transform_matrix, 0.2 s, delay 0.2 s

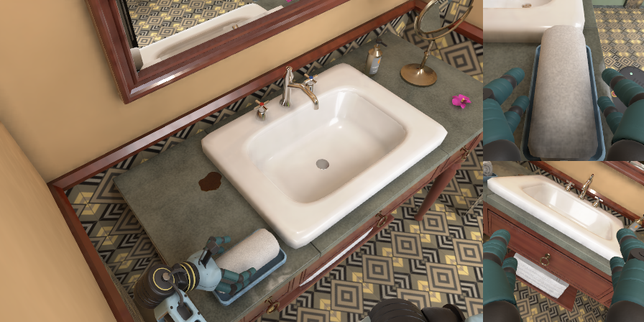R 411 -55 150, 48 85 -21, 84 -37 40, 112, tips 19 -66 131, 19 66 131, -19 66 131, -19 -66 131. L 241 546 72, 58 -58 -57, -71 -71 0, 83, tips 19 49 131, 19 -50 131, -19 -50 131, -19 50 131. Camera -130 452 919, 62 11 -78, 15 -99 -3
right matrix: -0.259 0.839 0.479 0.411 0.368 -0.372 0.852 -0.055 0.893 0.397 -0.213 0.150; gripper: 0.112; thumb: 0.019 -0.066 0.131; index: 0.019 0.066 0.131; middle: -0.019 0.066 0.131; ring: -0.019 -0.066 0.131
left matrix: 0.402 -0.709 0.579 0.241 -0.403 -0.705 -0.584 0.546 0.822 0.001 -0.569 0.072; gripper: 0.083; thumb: 0.019 0.049 0.131; index: 0.019 -0.050 0.131; middle: -0.019 -0.050 0.131; ring: -0.019 0.050 0.131

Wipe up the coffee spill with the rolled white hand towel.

right matrix: -0.260 0.838 0.479 0.411 0.368 -0.373 0.852 -0.055 0.893 0.398 -0.211 0.150
left matrix: 0.405 -0.708 0.578 0.240 -0.406 -0.706 -0.580 0.547 0.819 0.000 -0.574 0.052; gripper: 0.069; thumb: 0.019 0.041 0.131; index: 0.019 -0.043 0.131; middle: -0.019 -0.043 0.131; ring: -0.019 0.043 0.131
